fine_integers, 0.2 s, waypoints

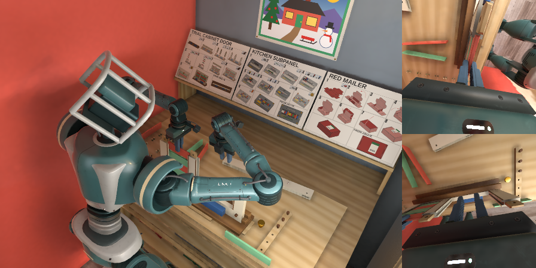R 401 -218 286, 24 0 -97, 3 -100 1, 24. L 360 1 243, 0 0 -100, -100 -1 0, 7. Base. Camera -441 -744 1154, 63 49 -61, 63 -77 3
40087,-21766,28605,31114,527,3808,2430,36048,115,24343,22271,-22131,-44,668,0,0,0

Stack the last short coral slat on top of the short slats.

40091,-21767,28657,31102,528,3823,2430,36047,116,23643,22266,-22132,-36,0,-9,-4,0
